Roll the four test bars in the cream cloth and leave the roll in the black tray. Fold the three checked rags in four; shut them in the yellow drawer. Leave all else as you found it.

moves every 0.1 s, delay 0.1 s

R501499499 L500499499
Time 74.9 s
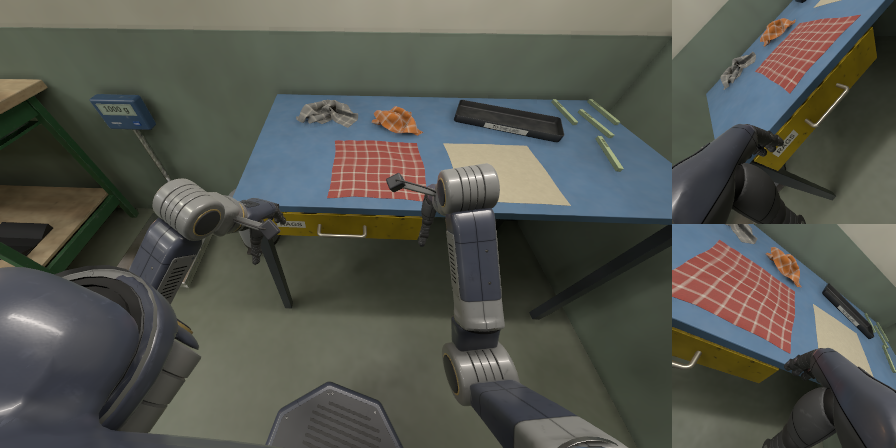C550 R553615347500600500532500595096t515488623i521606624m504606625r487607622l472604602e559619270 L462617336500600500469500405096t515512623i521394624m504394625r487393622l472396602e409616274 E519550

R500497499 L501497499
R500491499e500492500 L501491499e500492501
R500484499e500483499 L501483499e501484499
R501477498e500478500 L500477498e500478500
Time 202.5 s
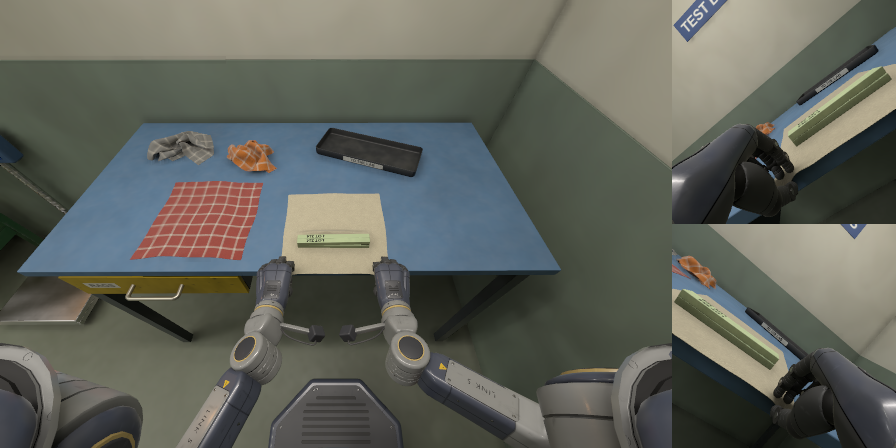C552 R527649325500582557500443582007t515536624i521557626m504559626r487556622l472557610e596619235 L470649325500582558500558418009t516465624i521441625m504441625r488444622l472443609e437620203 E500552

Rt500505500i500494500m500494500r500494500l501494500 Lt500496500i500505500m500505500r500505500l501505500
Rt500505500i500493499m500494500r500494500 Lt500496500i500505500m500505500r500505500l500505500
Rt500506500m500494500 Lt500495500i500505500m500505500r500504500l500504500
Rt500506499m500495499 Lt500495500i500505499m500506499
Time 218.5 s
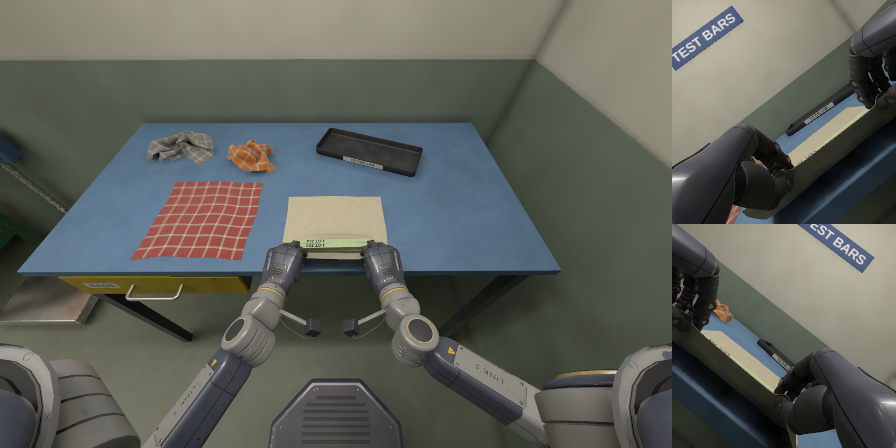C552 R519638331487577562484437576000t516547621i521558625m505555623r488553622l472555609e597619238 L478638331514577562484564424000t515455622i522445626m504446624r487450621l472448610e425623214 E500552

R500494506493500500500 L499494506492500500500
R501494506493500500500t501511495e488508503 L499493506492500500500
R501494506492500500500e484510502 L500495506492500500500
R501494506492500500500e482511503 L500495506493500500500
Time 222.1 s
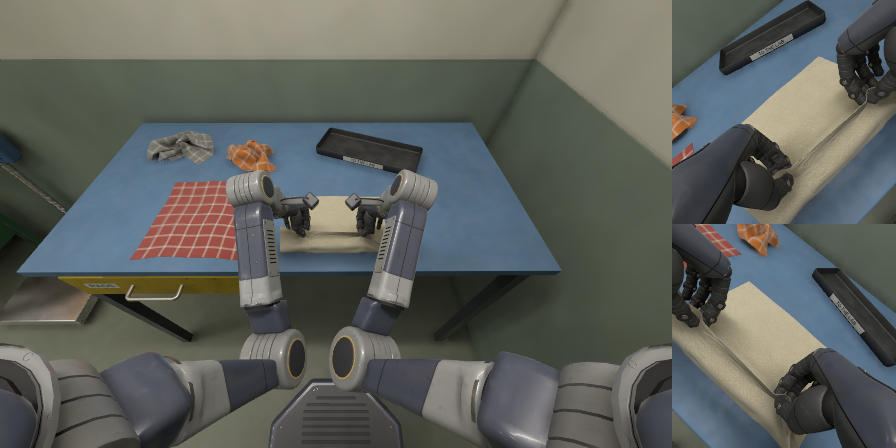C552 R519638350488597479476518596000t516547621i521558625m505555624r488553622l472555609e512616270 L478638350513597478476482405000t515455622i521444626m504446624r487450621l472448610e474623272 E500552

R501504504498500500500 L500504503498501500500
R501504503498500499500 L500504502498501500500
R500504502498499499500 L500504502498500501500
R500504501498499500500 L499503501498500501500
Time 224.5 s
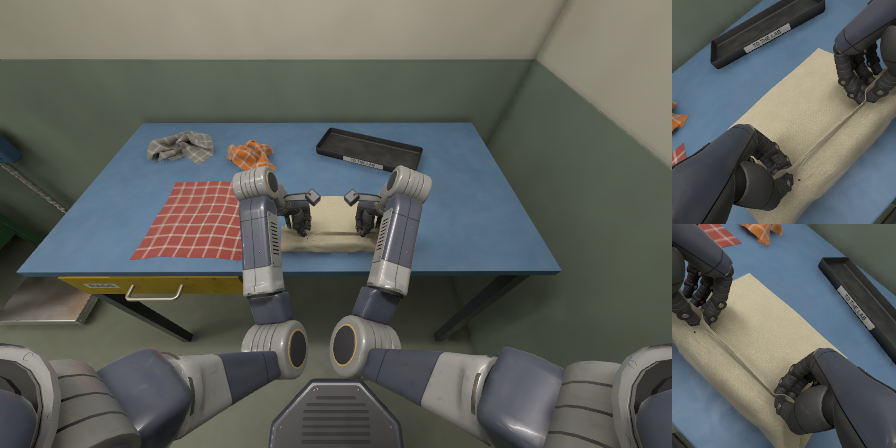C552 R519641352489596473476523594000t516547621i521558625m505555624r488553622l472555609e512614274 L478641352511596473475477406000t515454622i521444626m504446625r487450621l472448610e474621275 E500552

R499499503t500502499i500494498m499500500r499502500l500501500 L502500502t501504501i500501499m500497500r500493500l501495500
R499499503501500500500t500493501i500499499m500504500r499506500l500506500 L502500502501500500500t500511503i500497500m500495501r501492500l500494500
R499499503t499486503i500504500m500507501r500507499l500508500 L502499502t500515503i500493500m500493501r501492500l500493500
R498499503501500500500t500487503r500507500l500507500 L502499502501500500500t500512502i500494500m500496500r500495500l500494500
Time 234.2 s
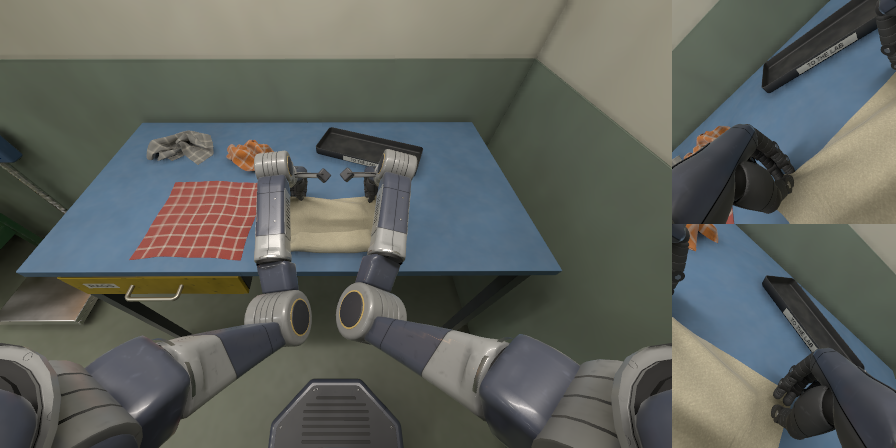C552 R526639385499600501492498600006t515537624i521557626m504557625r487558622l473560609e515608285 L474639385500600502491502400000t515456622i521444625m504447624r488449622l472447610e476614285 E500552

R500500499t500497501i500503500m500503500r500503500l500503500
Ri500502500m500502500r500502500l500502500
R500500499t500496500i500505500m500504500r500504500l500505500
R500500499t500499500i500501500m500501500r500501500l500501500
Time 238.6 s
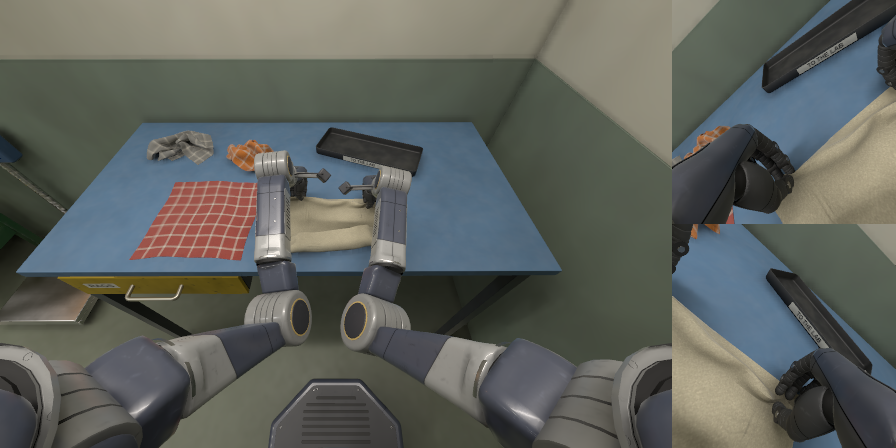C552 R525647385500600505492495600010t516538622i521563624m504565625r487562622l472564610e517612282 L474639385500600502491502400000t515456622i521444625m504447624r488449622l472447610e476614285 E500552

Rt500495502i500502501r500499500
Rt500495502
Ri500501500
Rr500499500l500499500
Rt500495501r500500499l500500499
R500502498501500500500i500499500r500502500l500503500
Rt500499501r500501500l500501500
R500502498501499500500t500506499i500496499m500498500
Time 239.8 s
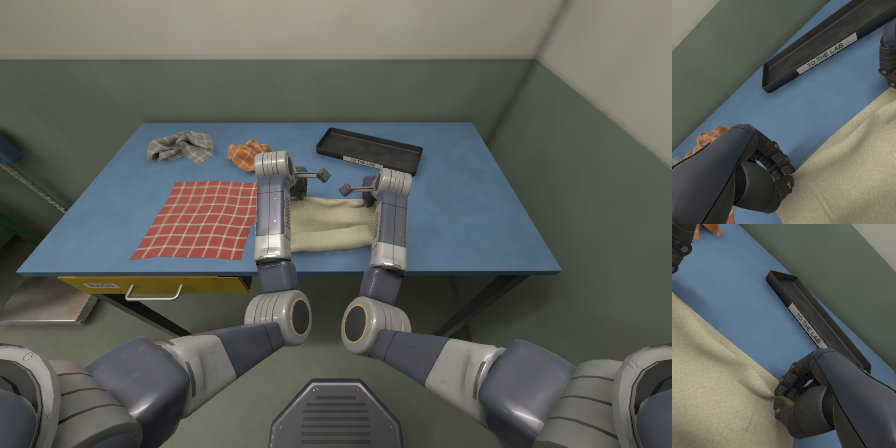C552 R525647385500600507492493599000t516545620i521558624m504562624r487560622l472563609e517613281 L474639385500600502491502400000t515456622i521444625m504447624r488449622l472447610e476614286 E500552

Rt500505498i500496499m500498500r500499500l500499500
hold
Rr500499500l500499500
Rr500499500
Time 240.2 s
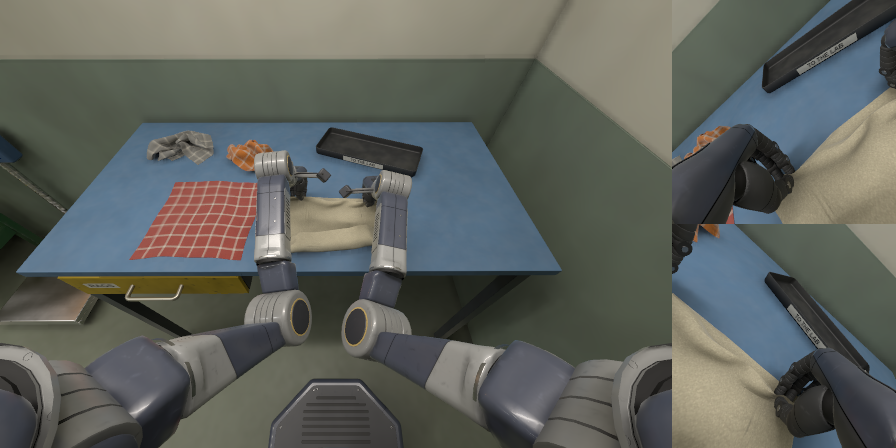C552 R525648385500600509492491599000t516546620i521559624m504559624r487558622l472560609e517613280 L474639385500600502491502400000t515456622i521444625m504447624r488449622l472447610e476614285 E500552

Rl501499500
hold
Rt501505499i499495499m500499500
hold
Rt501506498r500499500l500499500
Rt501507498i500494499m500498500r500498500
R501500499i500494498l500498500
Rt501507497i500493498
R500497498499500500500t501508497m500498500r500498500l500498500
R500493496
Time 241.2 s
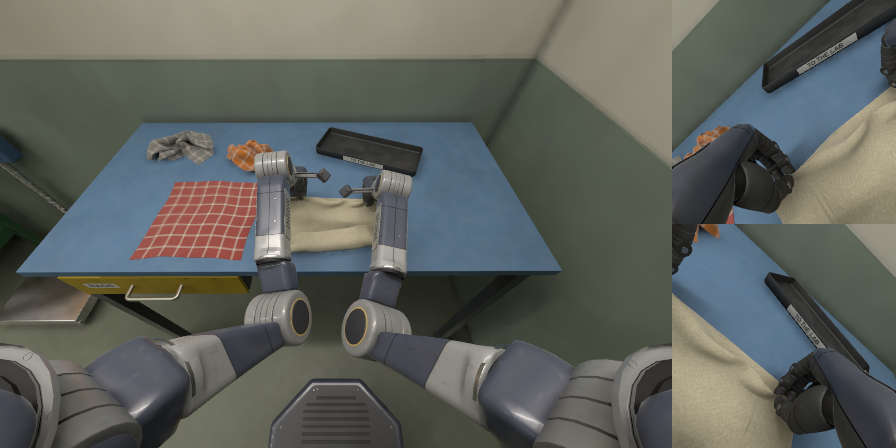C552 R525647385500600509491491599000t516546621i521559625m504557624r487556622l473558609e517613280 L474639385500600502491502400000t515456622i521444625m504447624r488449622l472447610e476614285 E500552

R500489496499500500500
R500488495498500500500t501508497i499492498l500499500
R500487496i499491497
R500488496499500500500m500499499r500499500
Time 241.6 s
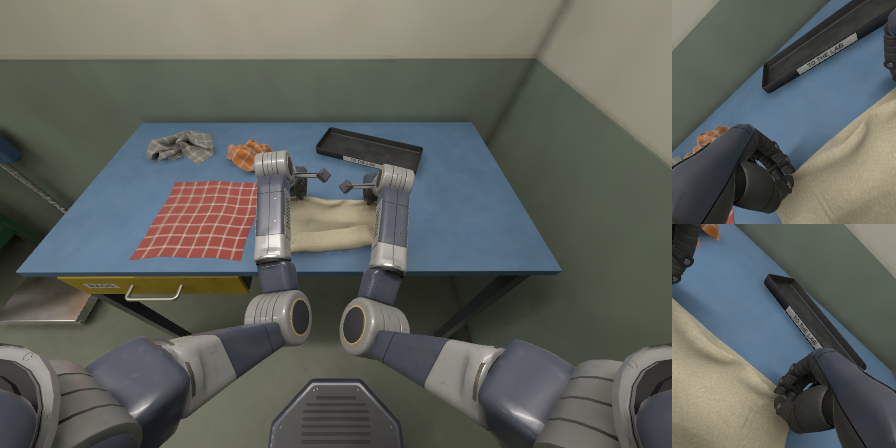C552 R525643383500600506492494599000t516546622i521559625m504556624r487555622l473556609e517612280 L474639385500600502491502400000t515456622i521444625m504447624r488449622l472447610e476614285 E500552

R500492496t501509496l500499500
hold
hold
hold
R500493495 L501493494502500500500
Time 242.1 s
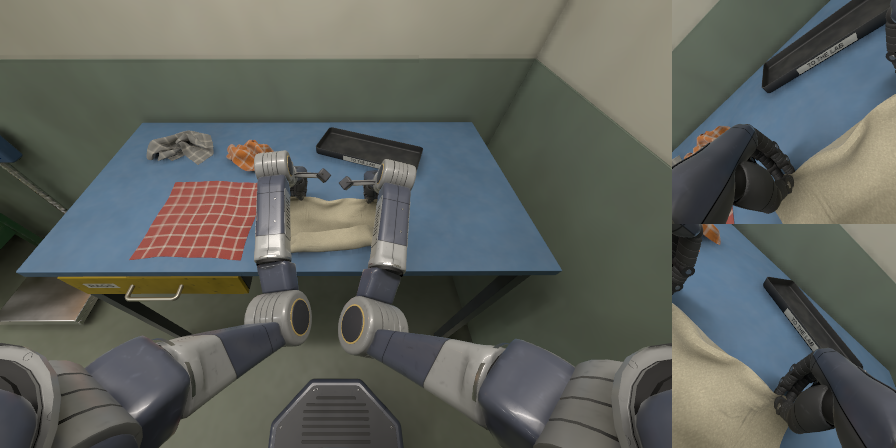C552 R525641383500600506492494599000t516546622i521559625m504556623r487554622l472555609e516612281 L474639385500600502491502400000t515456622i521444625m504447624r488449622l472447610e476614285 E500552

R501487490502500500500e495500495 L501487490503500500500
R501485487503500500500 L501485488503500500500
R500486486502500500500 L500486488503500499500
R500487487502500500500 L501487488503500499500
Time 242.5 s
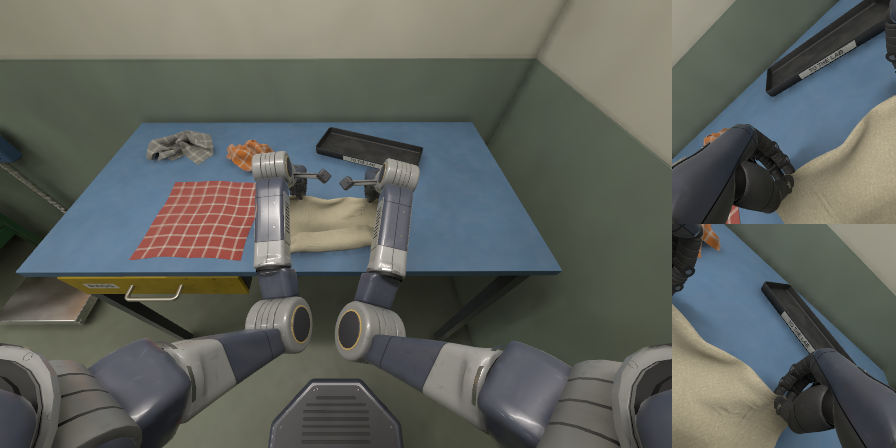C552 R526636379500600508492492599000t516546622i521559625m504556623r487554622l472555609e514612278 L474635382500600505491505401000t515456622i521444625m504447624r488449622l472447610e476616283 E500552

R500488488502500501500 L501487489503500500500
R500488488502500501500 L501488488503500500500
R501489488502500500500 L501489487503500500500
R500489487502500500500 L500489487503500499500
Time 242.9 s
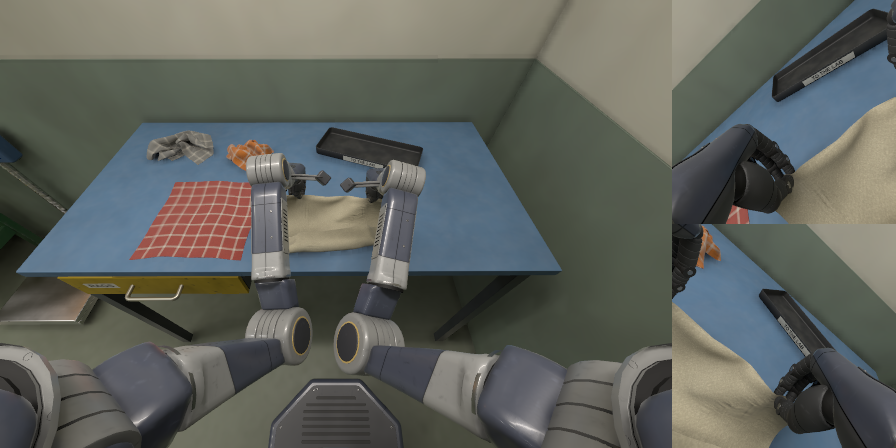C552 R526631374499599511492489599000t516546622i521559625m504556623r487554622l472555609e514614274 L474629377501600510491510401000t515456622i521444625m504447624r488449622l472447610e476618279 E500552

R500490487502500500500 L500490487503500499500
R500491487502500500500 L500490487503500500500
R500491487503500500500 L500491487503500500500
R500492487503500500500 L501491486
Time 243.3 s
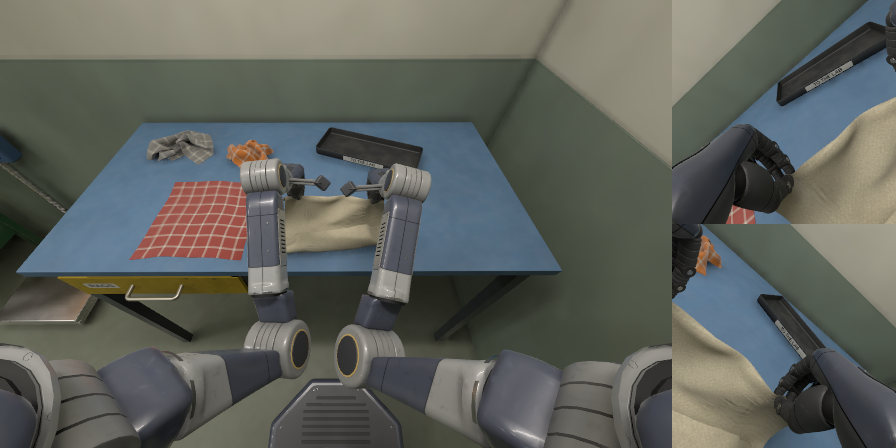C552 R526627369499599515492485599000t516546622i521559625m504556623r487554622l472555609e514616271 L474625372501599515491515401000t515456622i521444625m504447624r488449622l472447610e475621275 E500552

R501493487502500501500 L501491485502500500500
R501493487502500501500 L500491486503500500500
R500493487503500500500 L500493486503501500500
R500493486503500500500 L501493485503501499500
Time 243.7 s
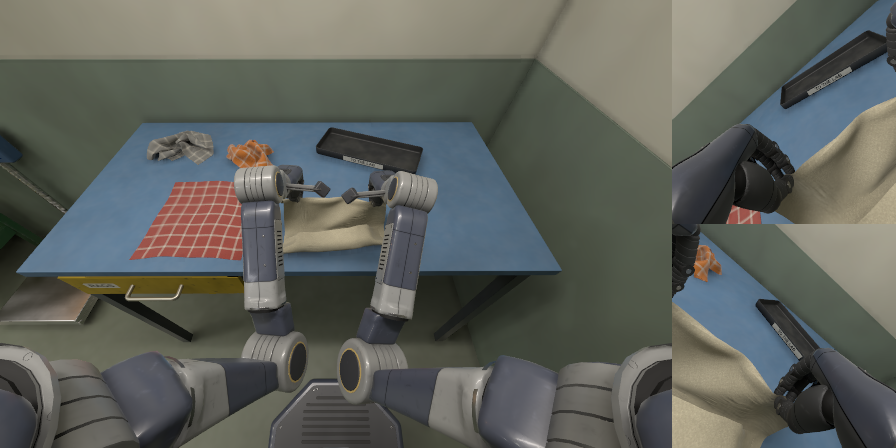C552 R526623364498598519492481598000t516546622i521559625m504556623r487554622l472555609e515619266 L474621366501598519492519402000t515456622i521444625m504447624r488449622l472447610e474623271 E500552

R501494486502500500500e501504489 L500493484502500499500
R500495486502500500500e502504489 L500494484502499500500
R500496487502500500500e504506489 L500495485502500500500m500503499
R501498492e503504494 L500496491
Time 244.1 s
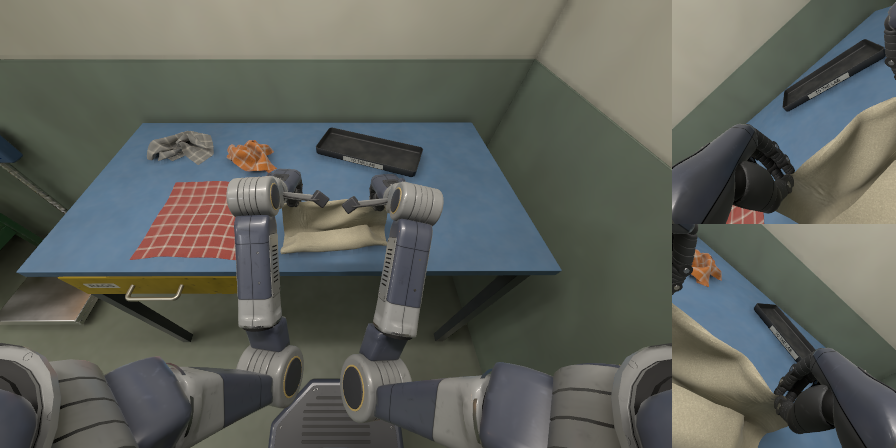C552 R526621359498597523492477597000t516546622i521559625m504556623r487554622l472555609e517622261 L475618360502597523491523403000t515456622i521444625m504447624r488449622l472447610e472626266 E500552

R500499497e500501499 L500498497501500500500
Re499500500 Lr500501500
hold
hold
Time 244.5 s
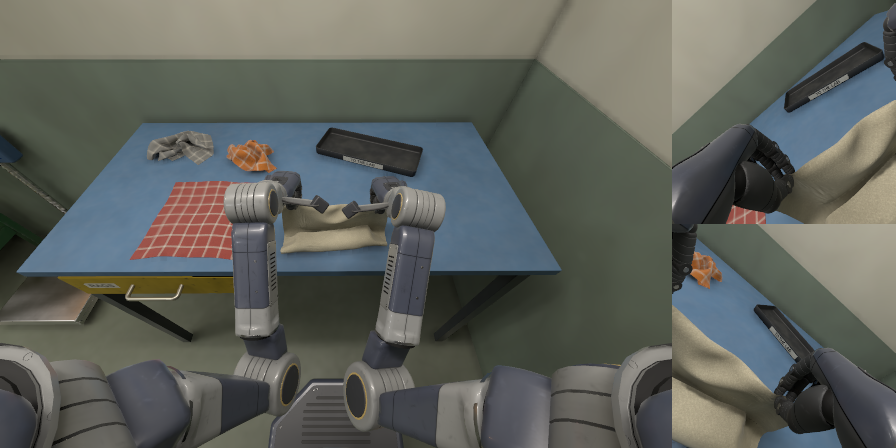C552 R526620357498597524492476597000t516546622i521559625m504556623r487554622l472555609e518623259 L475617358502597524491525403000t515456622i521444625m504447624r488449622l472447610e471627264 E500552

R500499499501500500500
hold
L500500498
R502500496501499500500 L500499493501499500500
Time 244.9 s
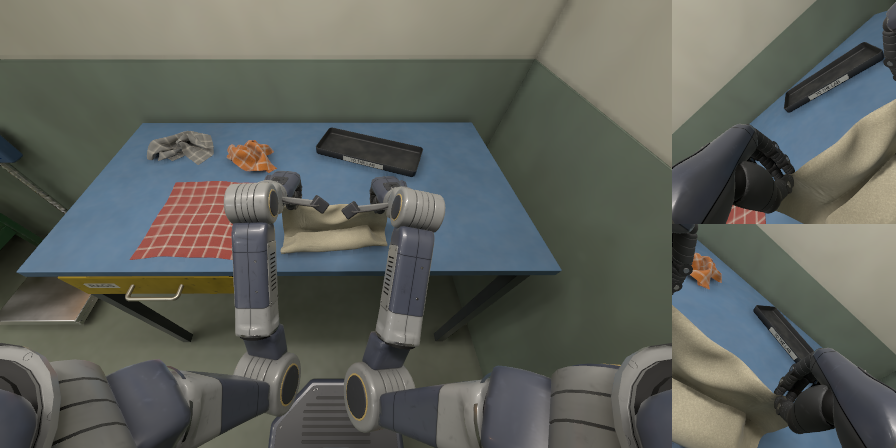C552 R526620357498597524492476597000t516546622i521559625m504556623r487554622l472555609e518623259 L475617358502597524491524403000t515456622i521444625m504447624r488450622l472447610e471627264 E500552

R502500494502498501500 L501497488502499500500
R502500492503498501500 L501497485503499500500
R502500491504498500500 L500498485503498500500
R502500491503497500500 L500499486503498500500
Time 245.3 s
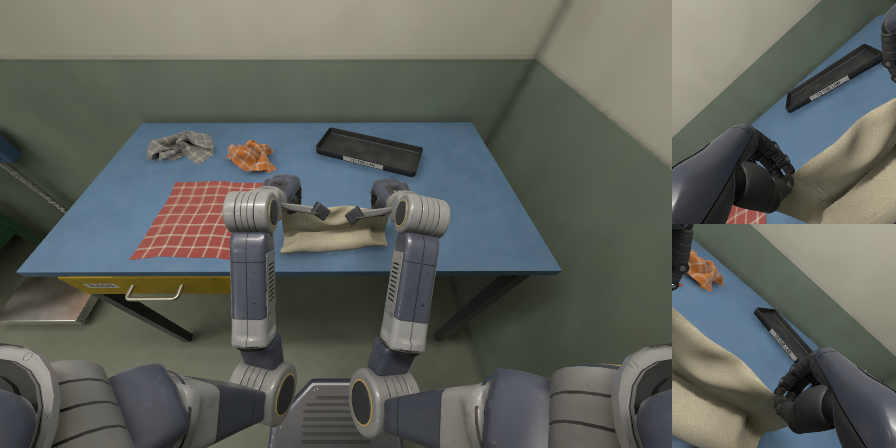C552 R526621355497596527490473596000t516546622i521559625m504556623r487554622l472555609e521625256 L475617354502596527493527404000t515456622i521444625m504447624r488450622l472447610e469628260 E500552

R502500491503498500500 L501499486503499499500
R501502490503499501500 L501501485503499499500
R500503488503499501500 L501502484503500500500
R501504487503499500500 L500504483504500500500
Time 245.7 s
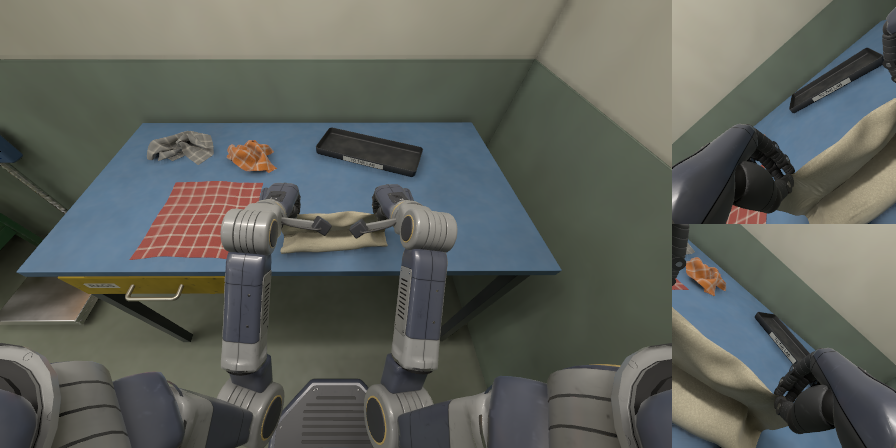C552 R527621352496595532487468594000t516546622i521559625m504556623r487554622l472555609e527628251 L475617348502595532495532405000t515456622i521444625m504447624r488450622l472447610e464631253 E500552

R501505486503499500500 L501507483504499500500
R501507485503499501500 L501509484503499500500
R502507486504500501500 L501510485503500500500
R501508487504500501500 L501510486503500500500
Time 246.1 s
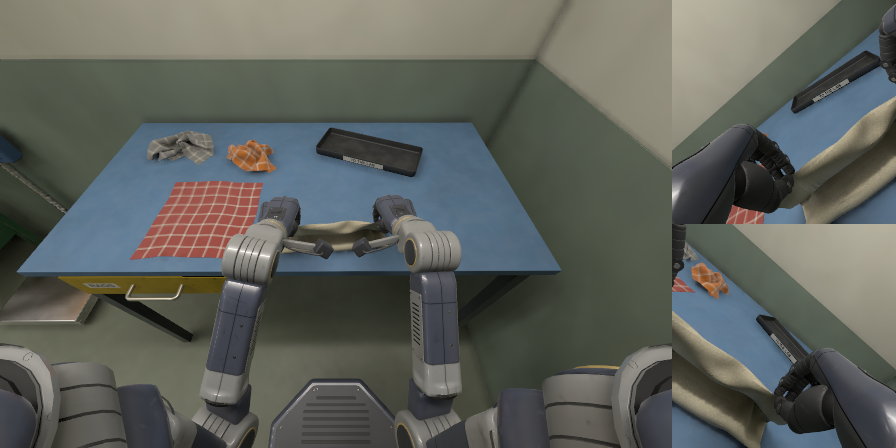C552 R527623346495593536486464592000t516546622i521559625m504556623r487554622l472555609e541632243 L475620342501593537496537407000t515456622i521444625m504447624r488450622l472447610e453633244 E500552

R501507488503499500500 L501510486503499500500
R500507490502499500500 L501510487503499499500
R500507491502500501500e542494496 L501510488
R500507492502500501500 L500509489502500500500
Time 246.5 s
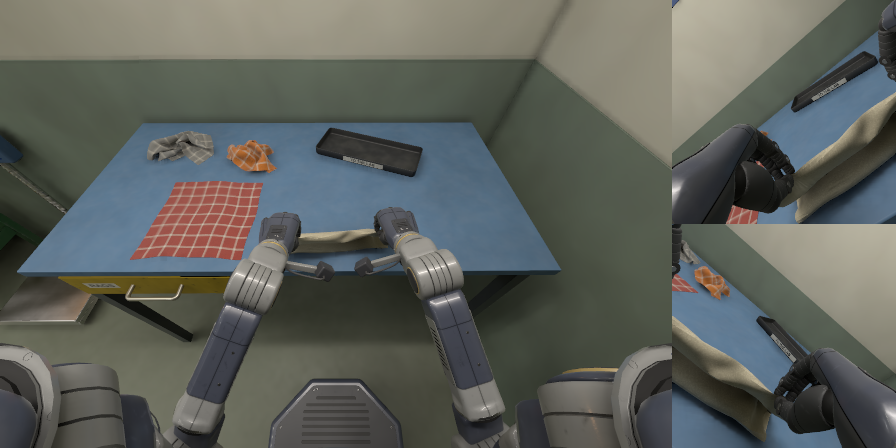C552 R528627342494591540486459590000t516546622i521559625m504556623r487554622l472555609e562633238 L476624336502591541497541409000t515456622i521444625m504447624r488450622l472447610e440633236 E500552

R501507493502499500500 L500509490
R500508493502499500500 L500510490502499500500e479494493
R500509493502500500500 L501511491e479494494
R500509493502500500500 L500511491502500500500
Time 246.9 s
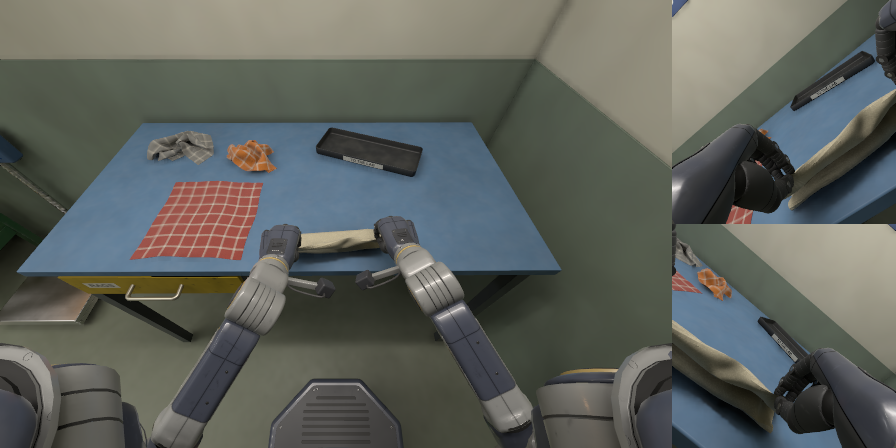C552 R528630339493590543485456589000t516546622i521559625m504556623r487554622l472555609e577629236 L476628332501590544497544410000t515456622i521444625m504447624r488450622l472447610e431630231 E500552

R501509494 L500511491502500500500
R501510494501499501500 L500512492501499500500
R500510494502499501500 L501513493501499500500
R500511494502500500500 L501513493502500500500
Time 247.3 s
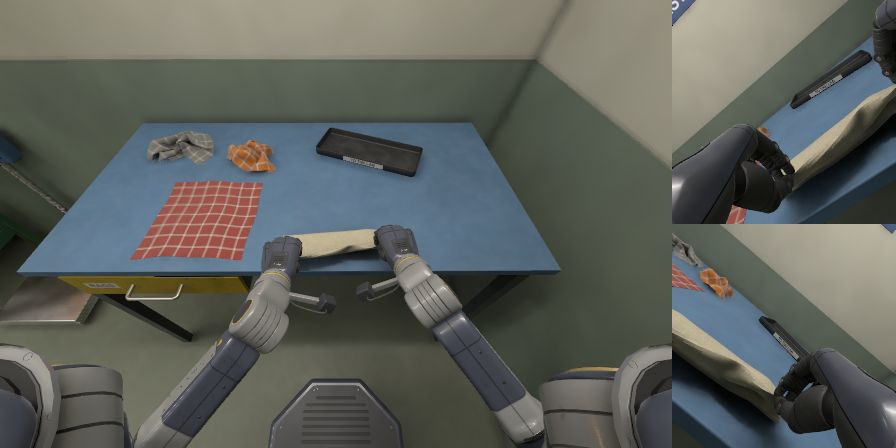C552 R528634336492589545485454588000t516546622i521559625m504556623r487554622l472555609e584626233 L476634329501589546498546411000t515456622i521444625m504447624r488450622l472447610e423628228 E500552

R501512494502500500500 L500513492503500500500
R501513494502500501500 L500514493502500500500
R500513495502500501500e507495494 L501513494502500500500
R500508497 L500509496
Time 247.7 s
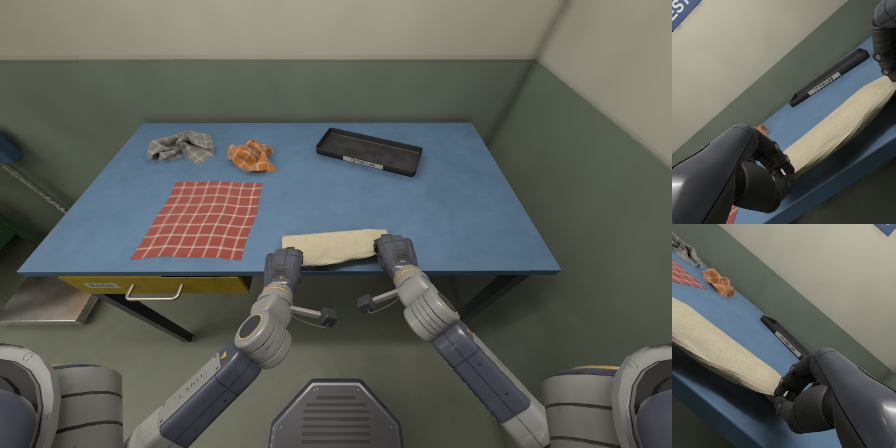C552 R528640334491587548485451586000t516546622i521559625m504556623r487554622l472555609e588623229 L476640326501587549498549413000t515456622i521444625m504447624r488450622l472447610e418625226 E500552

hold
hold
hold
hold
R500501497501500500500 L500501498
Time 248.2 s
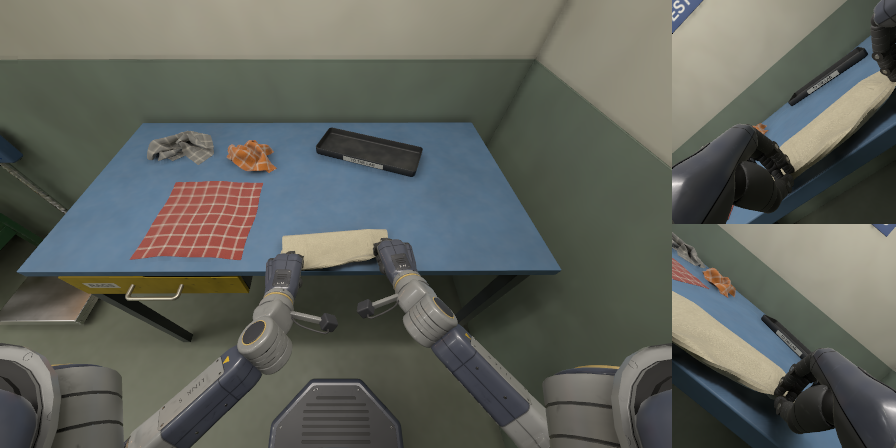C552 R528642334491587549485450586000t516546622i521559625m504556623r487554622l472555609e589622228 L476642325501587550498550413000t515456622i521444625m504447624r488450622l472447610e417624225 E500552

R500503496 L500502497
R501504495 L500503496
R501503495 L500503496
R500503495 L500504496
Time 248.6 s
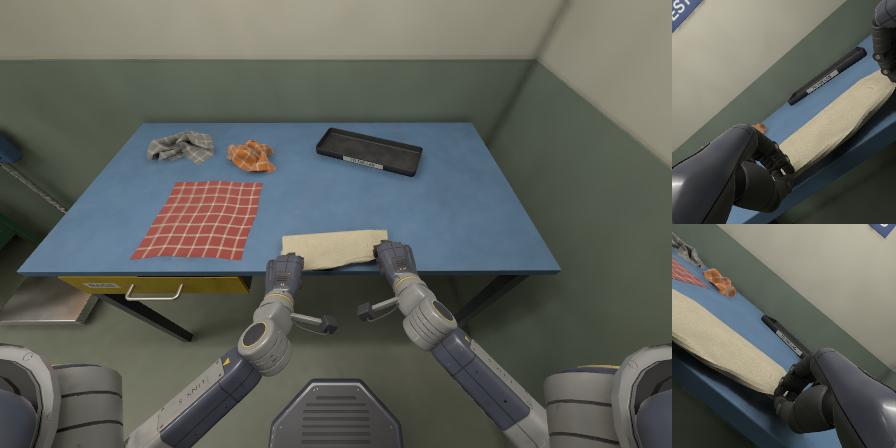C552 R528643333491586549486450585000t516546622i521559625m504556623r487554622l472555609e590622227 L477643325501587550498550413000t515456622i521444625m504447624r488450622l472447610e416624225 E500552

R500503496 L500503496
R500502497 L500501497
hold
L500500499
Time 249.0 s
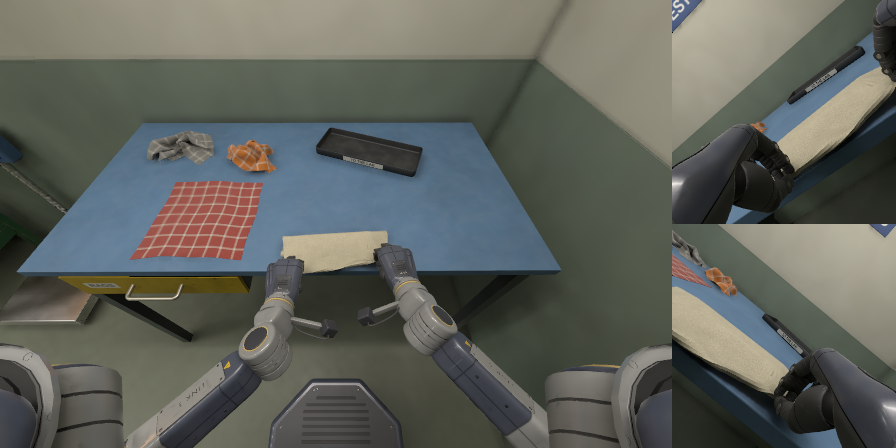C552 R528644331491586549486450585000t516546622i521559625m504556623r487554622l472555609e590621226 L477645324501587550498550413000t515456622i521444625m504447624r488450622l472447610e416623224 E500552

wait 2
R500499500t501505498i500493498m501500500r500501500l500501500 L500499500t502491497i500509497m501501500r500498500l500498500
R500498501t500495501i500498499m500503501r500505500l500505500 L500498501t501502501i500501499m501496501r500493500l500495500
R500498501t499488503i500501500m500504502r500506500l500506500 L500498502t500509502i500497500m500494501r500492500l500492500
R500498501t499486503i500503501m500505502r500507500l500507500 L500498501t500511503i500496500m500493501r500492500
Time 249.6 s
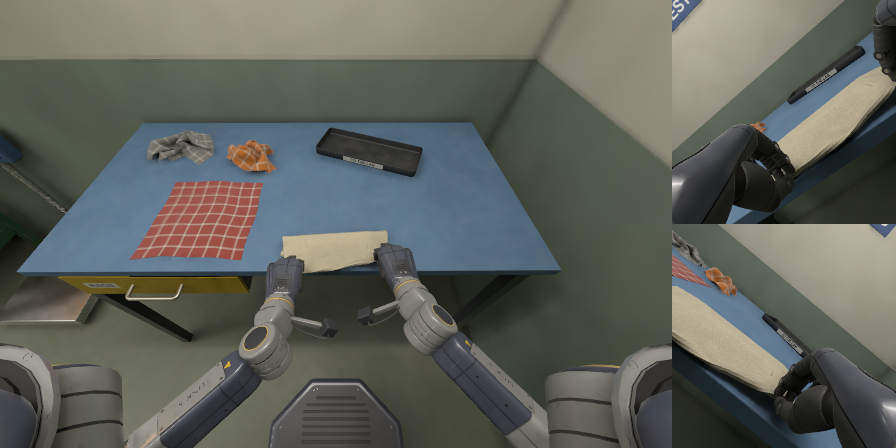C552 R529644332491587549485450585000t516545622i521558625m504556624r487555622l472557609e590621226 L477644324501587550498550413000t515456622i521444625m504446624r488447621l472445610e416623224 E500552

Rt500488502i500505501m500505501r500505500l500506500 L500498500t500512502i500493500m500494500r500493500l500494500
R499498500t500494500r500504500 Lt500507501m500496500l500495500
Rt500495500i500504500m500504500r500504500l500505500 L500498499t500505500i500495500m500495500r500495500l500493500
R500498499t500498500l500503500 L500498499t500503500r500496500
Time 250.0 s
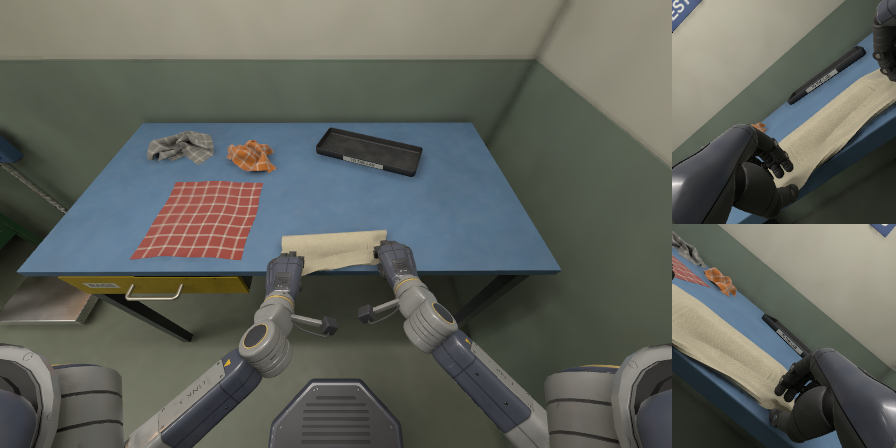C552 R528644332491587549485450585016t515531625i521562626m504562625r487563622l472565609e590622227 L477644324501587550498550413016t515469625i521438625m504438625r488438621l472437610e416624224 E500552

R501497496t500496500i500505500m500504500r500504500l500504500 L500498496t500504500i500496500m500496500r500495500l500495500
R501498492i500503500 L500498492t500504500i500497500m500497500
R500498488t500495500i500505500m500505500r500505500l500504500 L500498489t500505500i500496500m500496500r500496500l500496500
R500498486t500497500i500503500m500503500r500503500 L499498487i500497500r500497500
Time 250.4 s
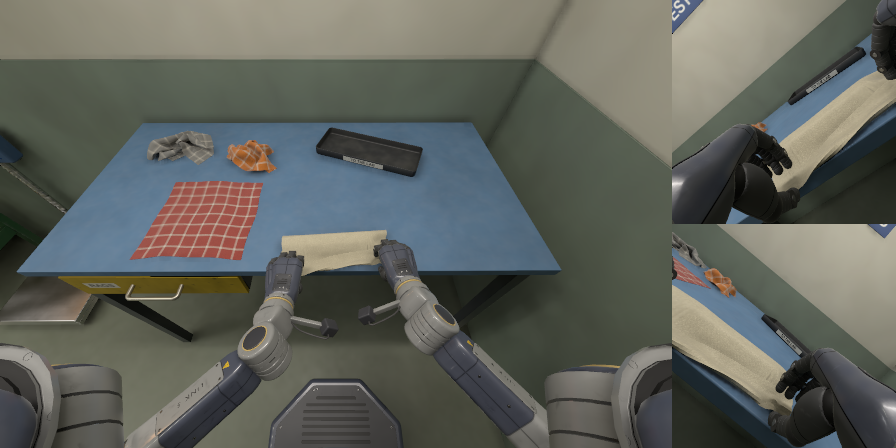C552 R529643331491586549485450585025t515527624i521567626m504567625r487567622l472569609e590621226 L477643323501587550498550413025t515473624i521433625m504433625r488432621l472431610e416623224 E500552

R500497488t500495500i500504500m500505500r500505500l500505500 L500497487t500504500i500496500m500496500r500496500l501495500
R500496491t500497500m500503500r500503500l500503500 L500497491t500503500i500496500m500496500r500496500
R500496496497500499500t500495500i500504500m500504500r500505500l500505500 L499496496497501500500t500504500i500495500m500495500r500496500l500496500
R499495500494500499500t500497500r500503500l500503500 L499494500494501500500t500504500r500497500l500497500
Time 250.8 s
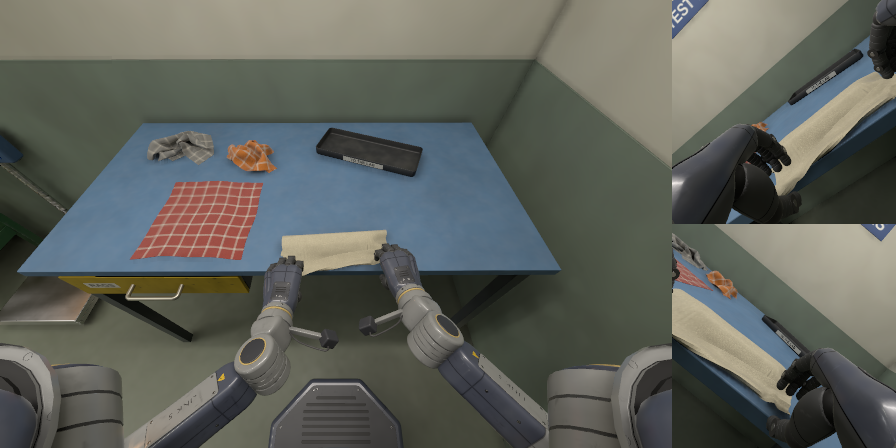C552 R529642326491586550486450585034t515522624i521571626m504572625r487572622l472574609e593619223 L477642318501587550498550413034t515478624i521429625m504428625r487428621l473426610e413621223 E500552

R498492501493500499500t500495500i500505500m500505500r500504500l500505500e498506515 L499492502493501500500t500505500i500496500m500496500r500496500l500496500
R498490501493500498500t500497500i500503500m500503500l500502500 L499490503494502500500i500497500m500497500l500496499
R498487502494500499500t500495500i500505500m500505500r500504500l500504500 L498487504494502501500t500505500i500496500m500496500r500496500l500496499
R498485502494500499500t500497500i500503500m500503500 L497485505493502501500i500497500m500497500r500497500l500497500
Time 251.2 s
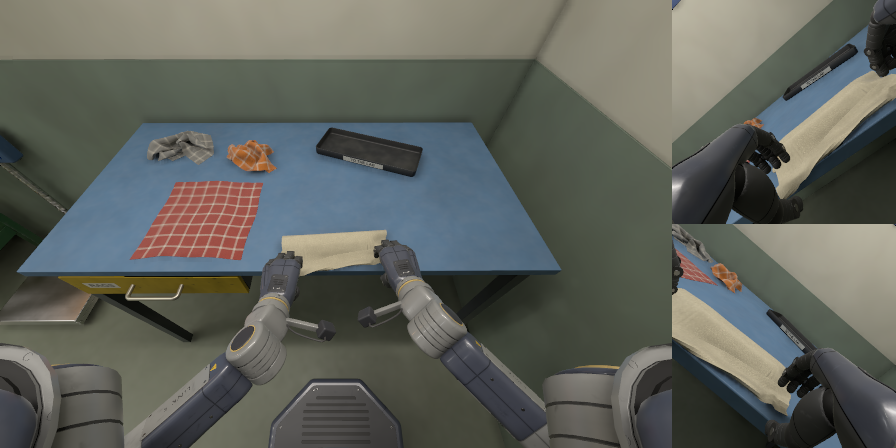C552 R528639326493591541485459590044t515518624i521576626m504577626r487577622l472579609e591621228 L476639319502591541496541409044t515483624i521424625m504423625r487423621l473421609e416623224 E500552

R497484503493500499500t500495500i500505500m500505500r500505500l500505500 L497484506493502500500t500505500i500496500m500496500r500495500l500496500
R497483505493500499500i500503500m500503500r500503500 L497483508494502500500i500497500m500497500l500497500
R497481507494500498500t501495500i500505500m500504500r500505500l501504500 L496481511494502501500t501504500i500495500m500495500r500495500l500496500
R497482506494500498500l501503500 L496482511494502501500r500497500
